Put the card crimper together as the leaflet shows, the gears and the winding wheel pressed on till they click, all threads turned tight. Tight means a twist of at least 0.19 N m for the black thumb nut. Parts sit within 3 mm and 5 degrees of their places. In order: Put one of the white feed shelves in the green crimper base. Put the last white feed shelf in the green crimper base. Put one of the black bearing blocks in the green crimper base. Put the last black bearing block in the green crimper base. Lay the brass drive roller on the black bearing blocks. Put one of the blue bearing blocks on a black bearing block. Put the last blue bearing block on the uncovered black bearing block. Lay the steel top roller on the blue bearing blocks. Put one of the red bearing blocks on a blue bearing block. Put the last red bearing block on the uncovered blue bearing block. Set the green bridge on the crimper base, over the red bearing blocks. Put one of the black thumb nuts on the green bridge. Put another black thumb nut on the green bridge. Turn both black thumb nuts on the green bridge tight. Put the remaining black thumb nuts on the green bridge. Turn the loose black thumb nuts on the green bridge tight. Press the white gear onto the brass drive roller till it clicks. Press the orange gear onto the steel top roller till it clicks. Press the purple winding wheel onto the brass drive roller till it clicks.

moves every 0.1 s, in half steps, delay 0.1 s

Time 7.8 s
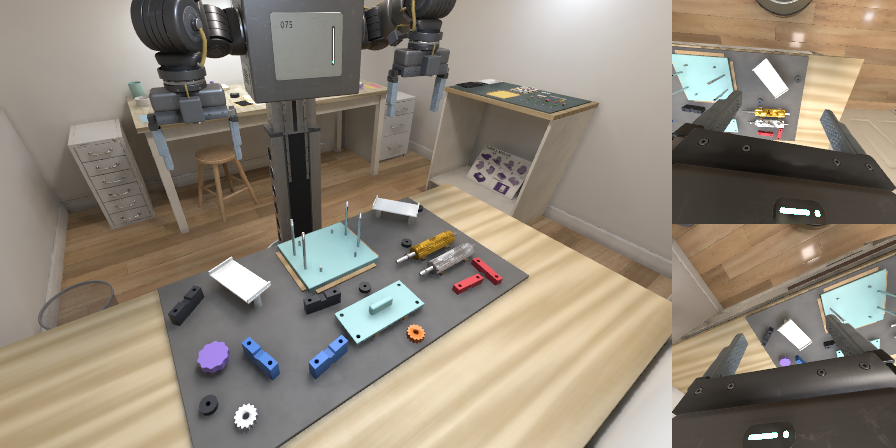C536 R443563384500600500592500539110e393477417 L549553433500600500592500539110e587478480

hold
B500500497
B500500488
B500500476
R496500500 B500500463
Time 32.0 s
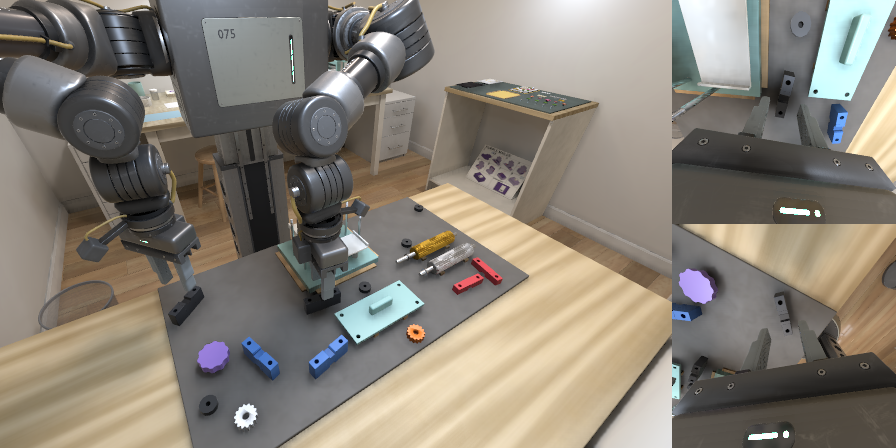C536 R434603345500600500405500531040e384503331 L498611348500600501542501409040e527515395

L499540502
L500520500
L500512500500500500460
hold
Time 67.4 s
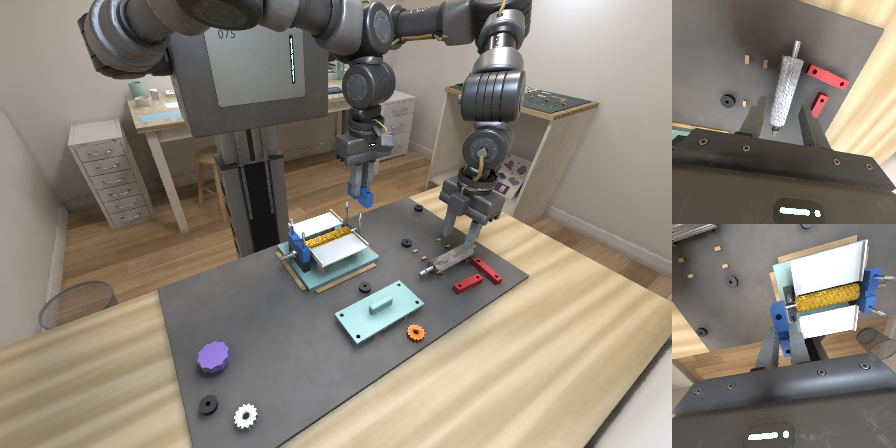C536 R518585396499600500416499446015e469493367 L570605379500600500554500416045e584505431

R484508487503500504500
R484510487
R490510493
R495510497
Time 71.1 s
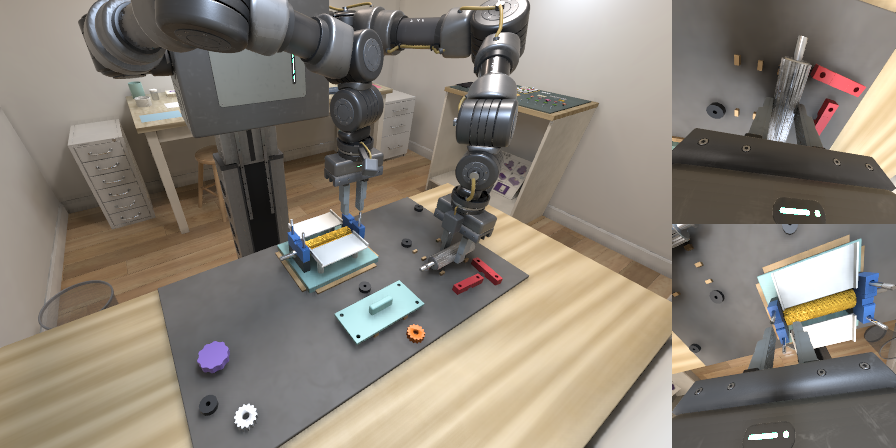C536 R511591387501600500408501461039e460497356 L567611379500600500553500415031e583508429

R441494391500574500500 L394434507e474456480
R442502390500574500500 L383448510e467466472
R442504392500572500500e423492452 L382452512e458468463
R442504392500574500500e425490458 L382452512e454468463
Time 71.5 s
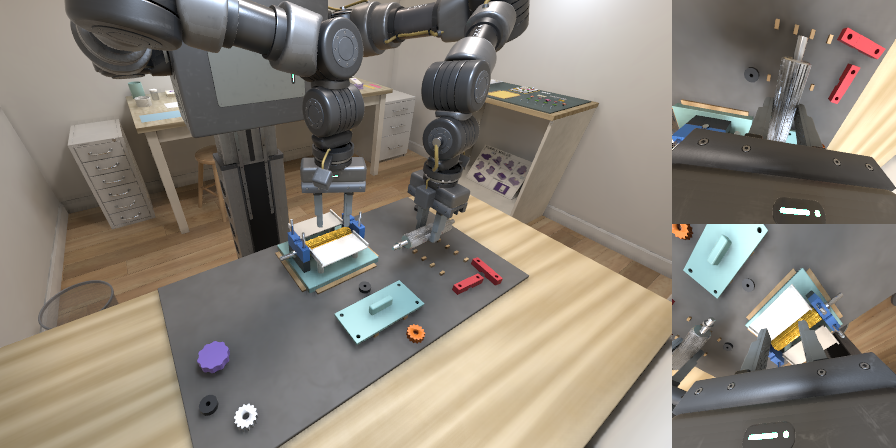C536 R500589367501600500400501507040e445497345 L548599380500600500553500415031e577500424

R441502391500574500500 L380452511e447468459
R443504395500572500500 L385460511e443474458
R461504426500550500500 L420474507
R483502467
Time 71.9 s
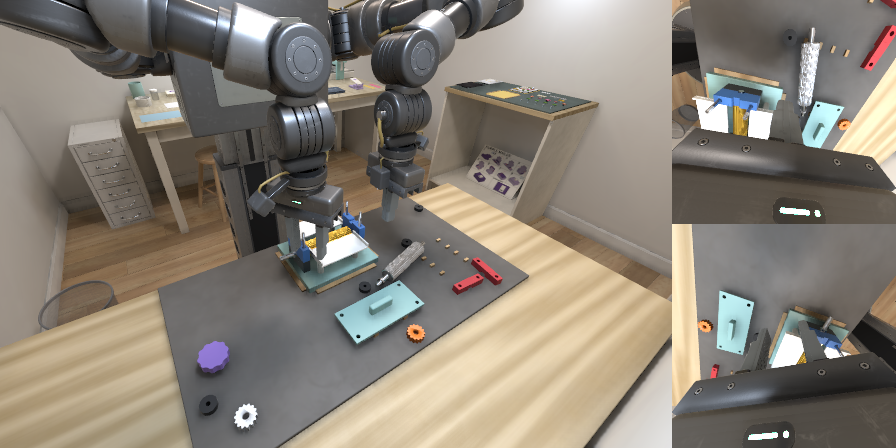C536 R490590347501600500414501552040e432498338 L526591382500600500553499415000e568495417

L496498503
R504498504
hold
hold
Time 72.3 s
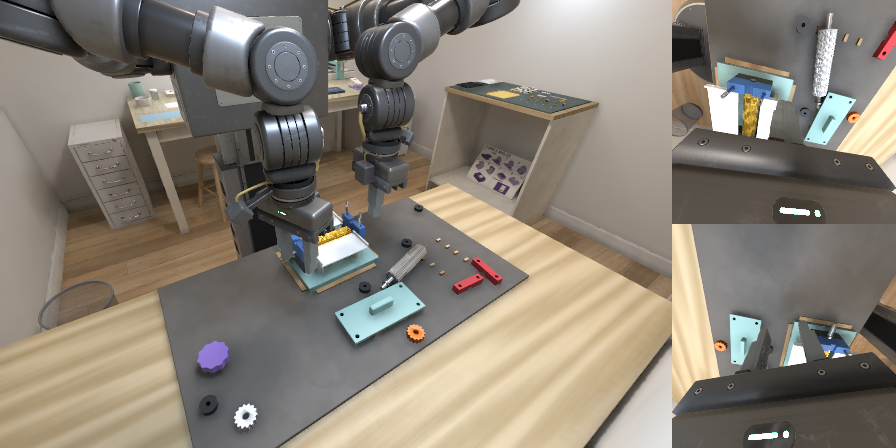C536 R489590345501600500417501556040e432498338 L525590383500600500553500415000e567495417

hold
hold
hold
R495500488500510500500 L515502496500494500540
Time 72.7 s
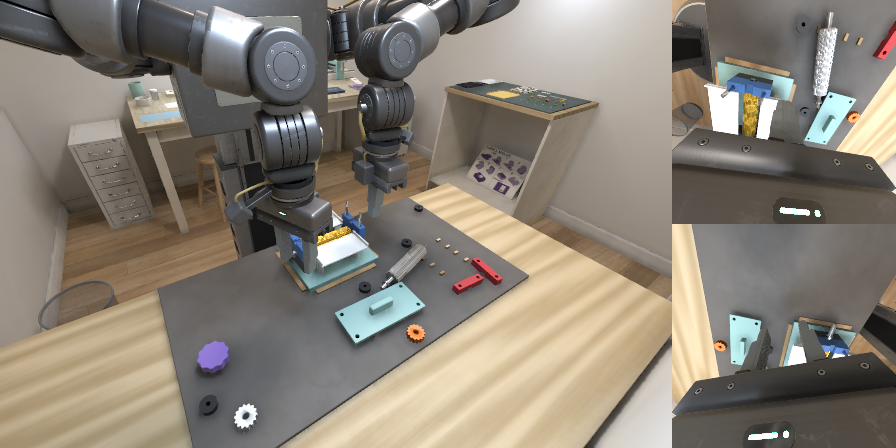C536 R488590345501600500417501556040e432498338 L524590382500600500553500415000e567495417

R487500473500520500500 L528506489500488500540
R475502456500532500500 L548526480501480498540
R473504448500538500500 L563546473501474498536
R471506443501544503500 L574562473504470497500
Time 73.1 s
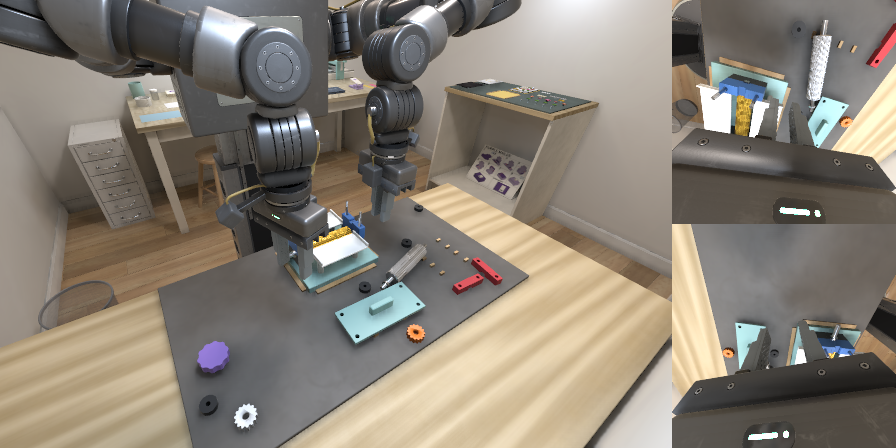C536 R487590341501600500423501564040e429498337 L529592380500600500559500419023e569496418

R473504444501544503500 L574562473501470498500
R476502450499538502500 L560552479501476498500
R480500461500528500500 L539534486501484498500
R487500478500516500500 L517516493
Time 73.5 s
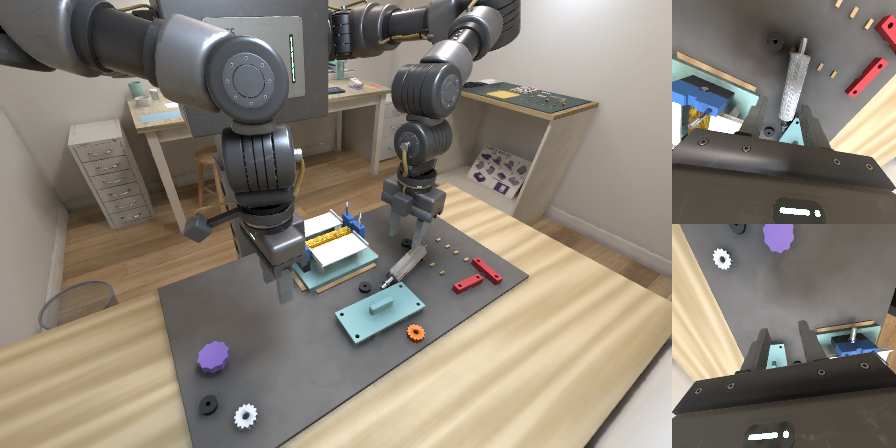C536 R481591330500600500444500583040e424501334 L542603375501600502573501431045e573505419

R494500490500508500500
L500500500498500499500
hold
hold
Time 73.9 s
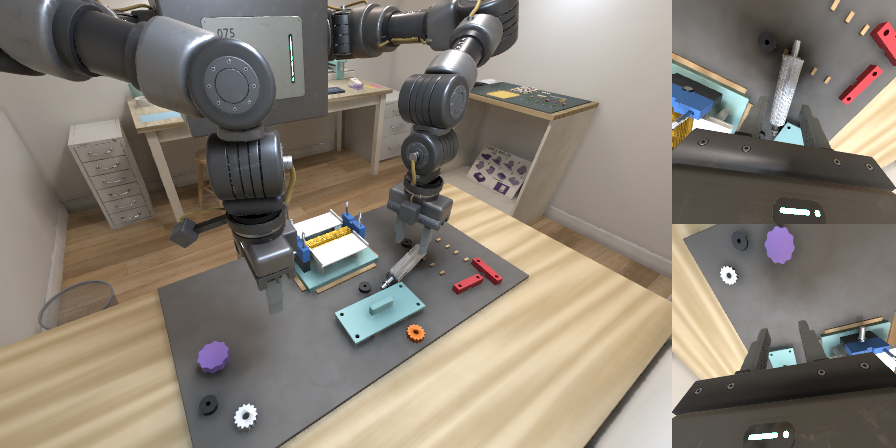C536 R480591327500600500450500587040e423501334 L544605375502600502575500434045e573507418

hold
L498514499
L499530497
L499552497e494530490
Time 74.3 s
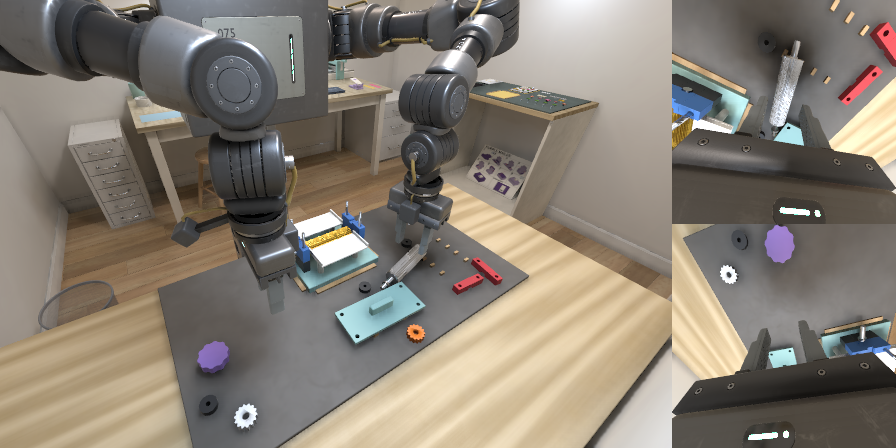C536 R480591327500600500450500587040e423501334 L544606374502600502575500434045e572509418

L499560497
L500554500
L497536501
L500520500
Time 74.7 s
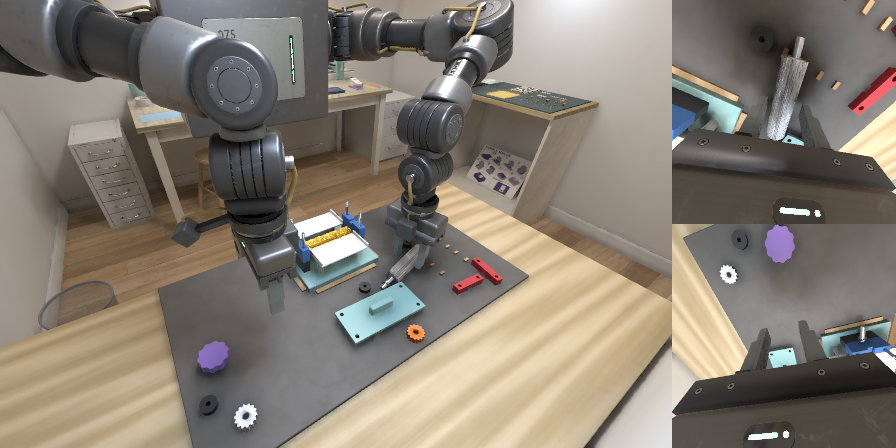C536 R480591327499600500450500587040e423501334 L544616374502600502575500434045e571514416

L499512502
hold
hold
hold
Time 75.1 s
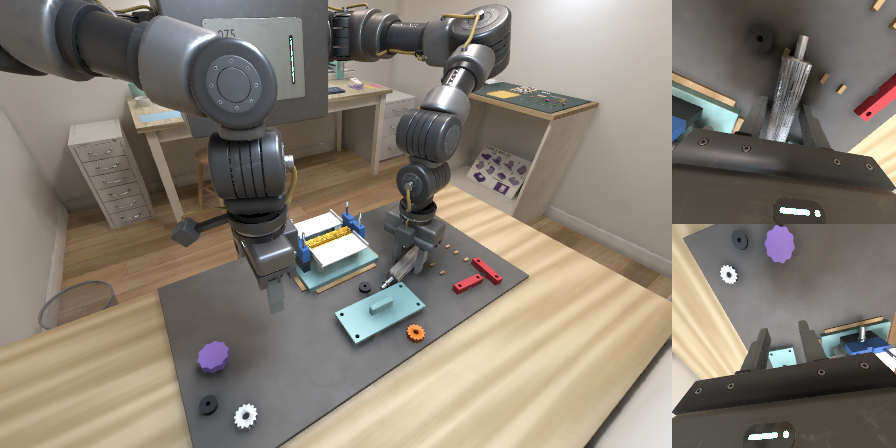C536 R480591327500600500450500587040e423501334 L544619374502600502575500434045e571516416

L500498500500500500460
L500498500500500500460
L500500500500500500460
L500500500500500500460
L500500500500500500469
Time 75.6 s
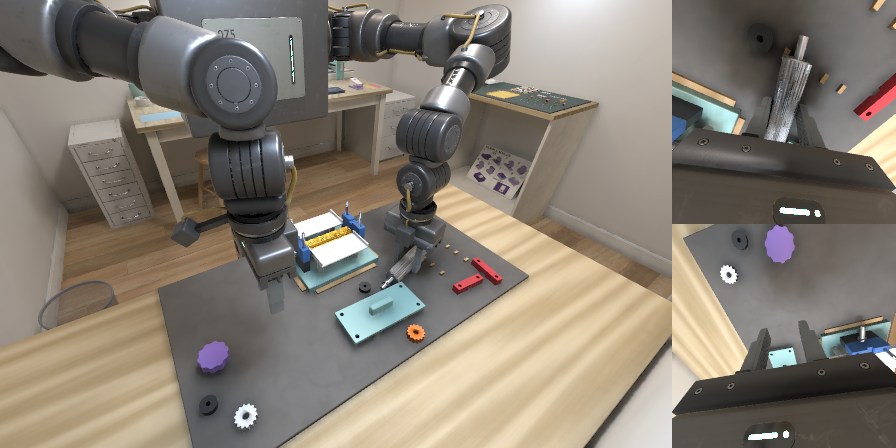C536 R480591327500600500450500587040e423501334 L544618374502600502575500434031e571516416

hold
L500492500
L500478500
L500450500
L498420499
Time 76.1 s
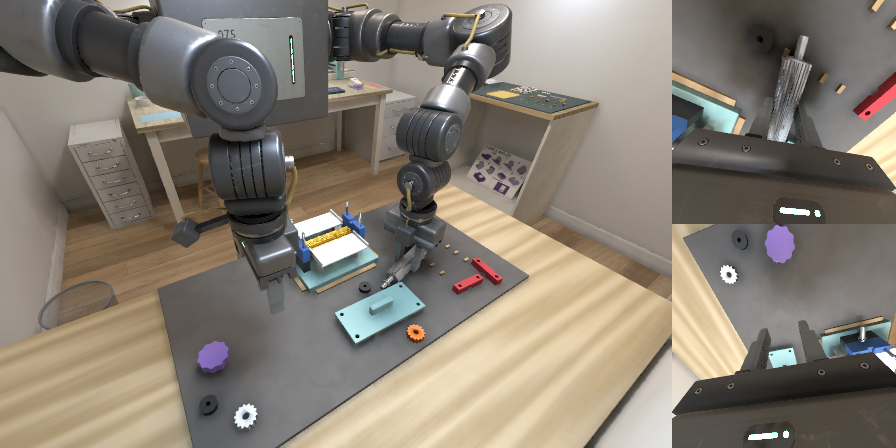C536 R480591327499600500450500587040e423501334 L544617374502600502575500434030e572514417

L485396504500504500500e503426513
L467392508500506500500e492422507
L441406515500510500500e482432500
L416432520499514502500e469454486
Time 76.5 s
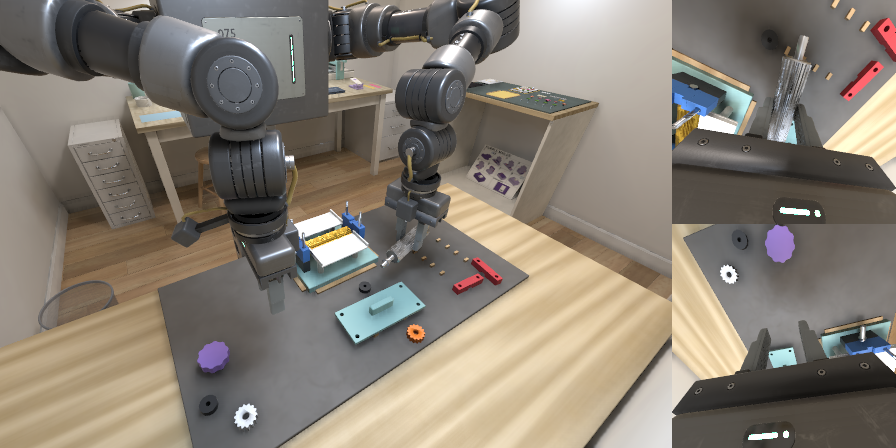C536 R480591327499600500450500587040e423501334 L542601375502600501573500432030e572503418

L399452523499518502500e460466477
L389464525499520502500e452472471
L386470525499520502500e445476468
L386472525499520502500e441482466
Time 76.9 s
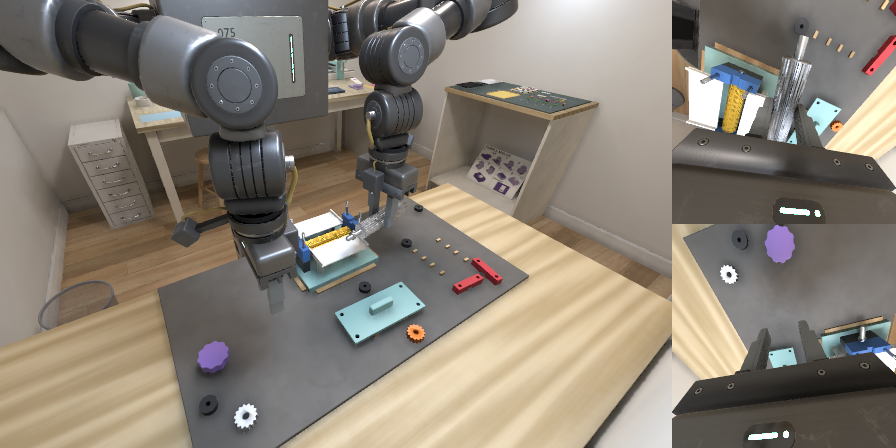C536 R480591327499600500450500587040e423501334 L525591379501600501566500425030e565496415

L395492525499518502500e442496464
L409522521499516502500e441516461
L432546515501512503500e453534465
L460548509501508503500e474540476
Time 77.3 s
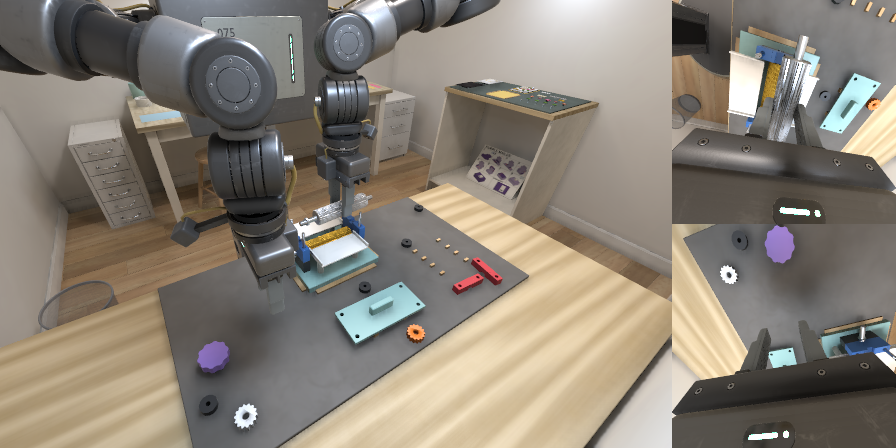C536 R480591327500600500450500587040e423501334 L505589383501600500557499418030e554495408

L485534504e488528487
L496516503
hold
L499498502
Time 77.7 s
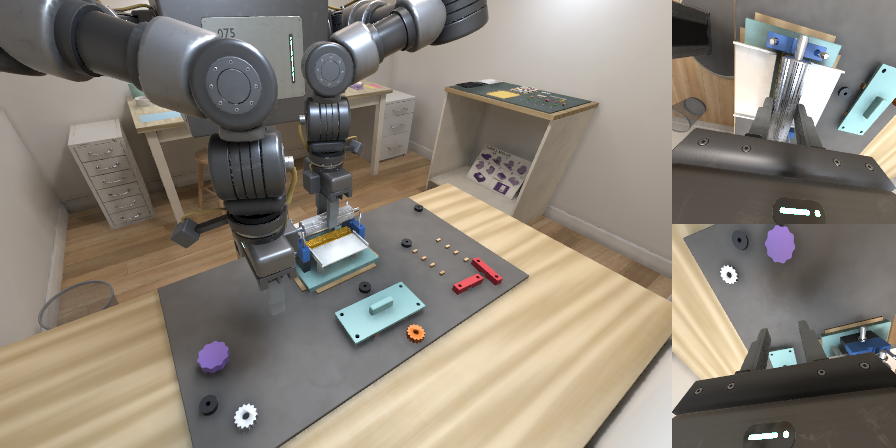C536 R480591327499600500450500587040e423501334 L500596384500600500554500416030e550500405

hold
hold
L499506502501500498500
L498512504
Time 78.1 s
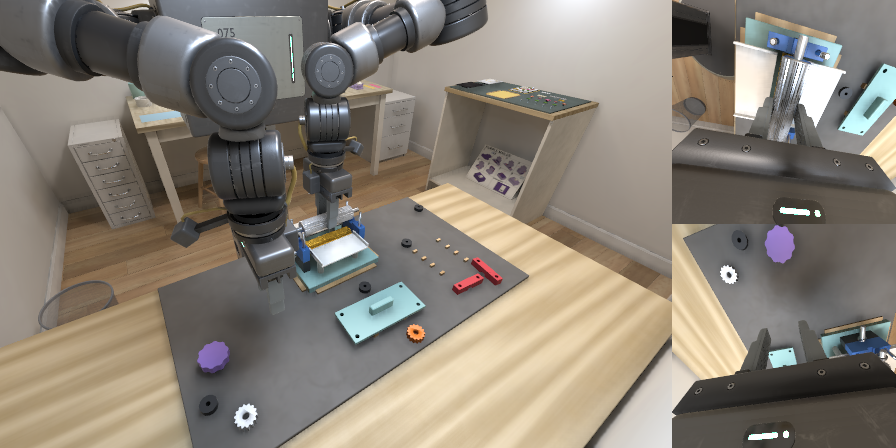C536 R480591327500600500450500587040e423501334 L499597384500600500554500416030e550501405

L498514504
L500510500
L500510500
L500512500
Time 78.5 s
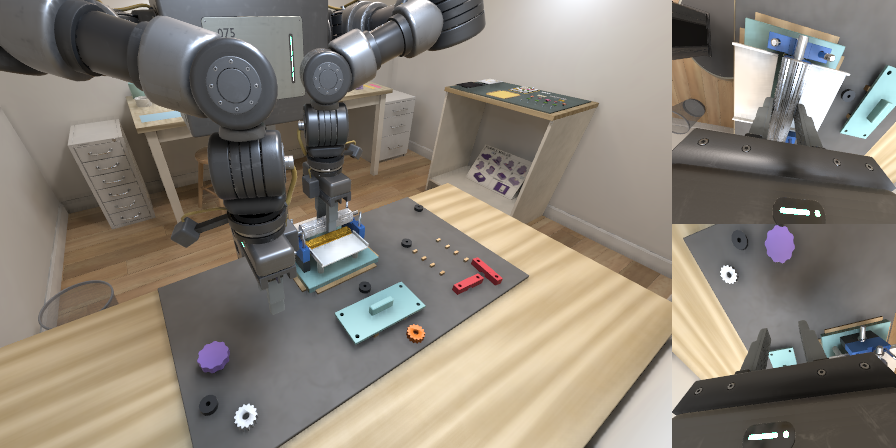C536 R480591327500600500450500587040e423501334 L499599384500600501554500416030e550502404

L499512502
L500512500
L500512500
L500510500
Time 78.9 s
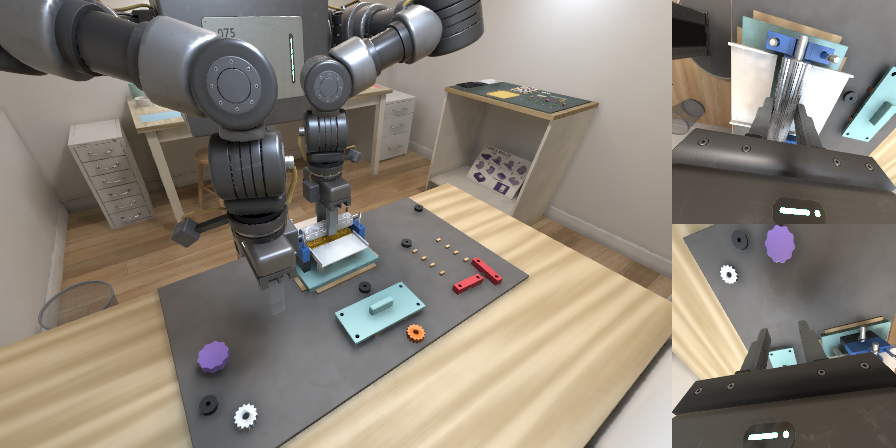C536 R480591327499600500450500587040e423501334 L499602384500600501554500416030e549505403

L500506500
L499502502
hold
hold
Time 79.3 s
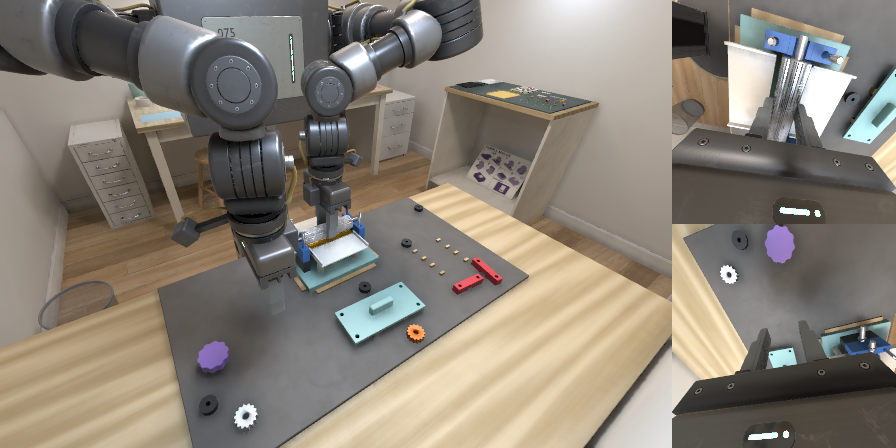C536 R480591327500600500450500587040e423501334 L499603384500600500554500416030e550506403

L499504502501500498510
L500504500501500498509
hold
hold
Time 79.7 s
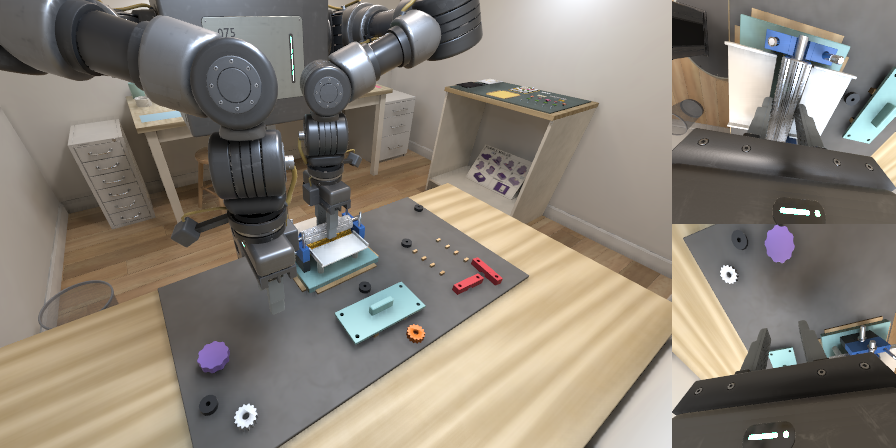C536 R480591327499600500450500587040e423501334 L499604384501600500554500416039e549506403

L500500500500500500500
hold
L501492503
L501478503
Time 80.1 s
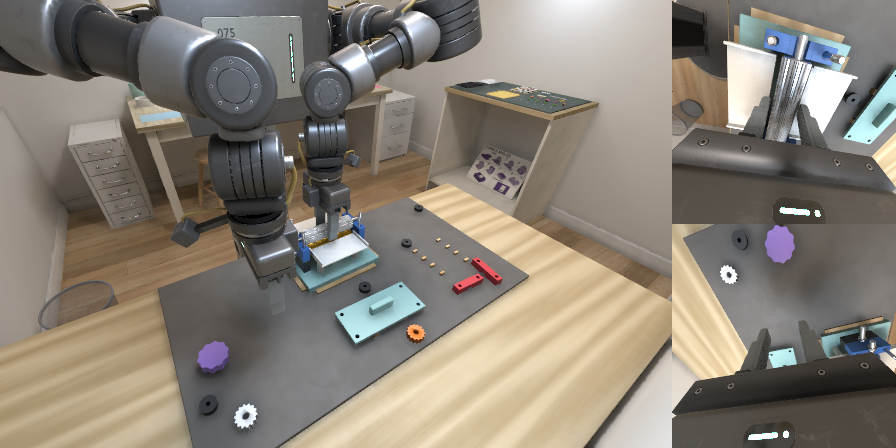C536 R480591327499600500450500587040e423501334 L499604384501600500554500416039e549506403

L500452500
L498422499
L506402496500496500500e508420524
L523394494500486500500
